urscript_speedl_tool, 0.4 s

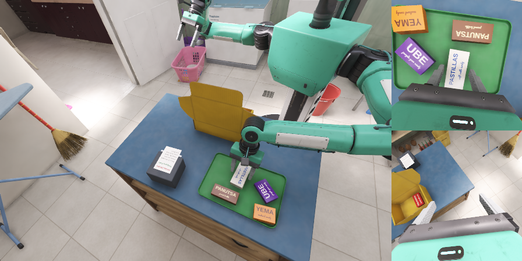R -101 396 915, -48 79 -38, -62 0 78, 110. L 100 671 322, -15 96 -25, -85 0 53, 62. Base. Camera 1508, -10 77 64, 99 12 0

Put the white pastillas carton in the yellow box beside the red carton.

speedl(in_tool([0.000, 0.000, 0.000, 0.00, 0.00, 0.00]), a=5) # right
rq_move(0) # right
speedl(in_tool([-0.005, 0.002, 0.033, -0.01, -0.02, 0.00]), a=5) # left
rq_move(129) # left
set_base([0.000, 0.000, 0.000])
